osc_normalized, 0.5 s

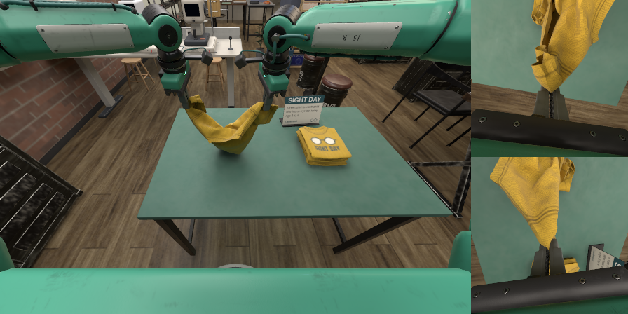R 612 -100 286, 16 1 -99, 96 21 16, 3. L 621 164 286, 16 0 -99, -98 8 -16, 4. Base. Head 0 49. Camera 134 0 577, 66 0 -75, 0 -100 0

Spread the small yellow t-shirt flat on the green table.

[-0.007, -0.073, 0.653, 0.034, -0.168, -0.196, 1.00, -0.043, 0.075, 0.653, -0.018, -0.179, 0.088, 1.00, 0.000, 0.000, 0.000, 0.000, 0.000]
